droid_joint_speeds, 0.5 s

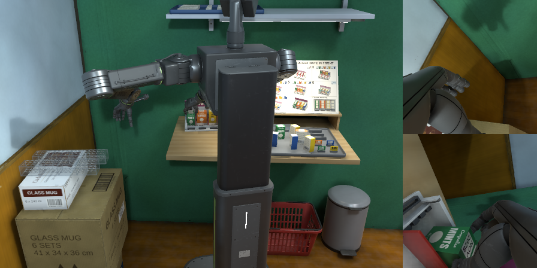R joints 58 0 -74 43 63 -30 -52, 651 71 83, 50 -8 -86, 17 99 1, 26, tips 11 12 104, 12 64 105, 5 38 53, -8 36 47, -18 35 43. L joints 94 109 -121 134 32 -54 72, 342 430 181, 0 0 -100, -90 -43 0, 81, tips 13 10 103, 18 -89 104, 3 -90 105, -11 -90 102, -24 -88 86. Torso joints 840. Base. Camera -1270 405 802, 90 -19 -40, -20 -98 0

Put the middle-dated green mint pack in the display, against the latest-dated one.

[0.00, 0.00, 0.00, 0.00, -0.01, 0.00, 0.01, 0.60, -0.002, -0.024, 0.002, -0.002, 0.024, 0.003, 0.000, 0.000, 0.000, 0.000, 0.000, 0.000, 0.000, 0.000, 0.000, 0.00, 0.01, 0.00, 0.01, 0.00, 0.00, 0.00, 0.00, 0.000, 0.000, 0.000, 0.000, 0.000, 0.000, 0.000, 0.000, 0.000, 0.000, 0.000, 0.000, 0.000, 0.000, 0.000, 0.000, 0.000, 0.000, 0.000]
